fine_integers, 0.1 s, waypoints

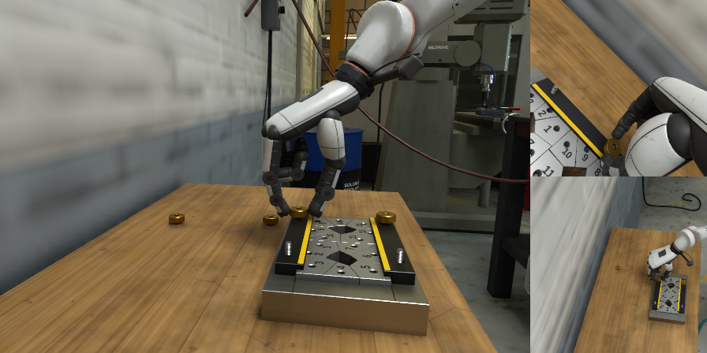R 569 11 75, 2 1 -100, 97 25 2, 15, tips 24 40 176, 23 89 178, 10 63 98, -14 59 88, -30 58 80. Base. Camera 520 618 243, 16 -97 -20, -99 -16 1
56934,1132,7486,19154,24758,347,1466,2447,4013,17592,2312,8893,17765,950,6325,9836,-1375,5905,8805,-3032,5778,7971,0,0,0

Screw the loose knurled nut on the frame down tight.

56945,1115,7489,19268,24699,363,687,547,4713,17592,4112,8193,17765,942,6311,9832,-1382,5889,8747,-2988,5785,7984,64,0,2
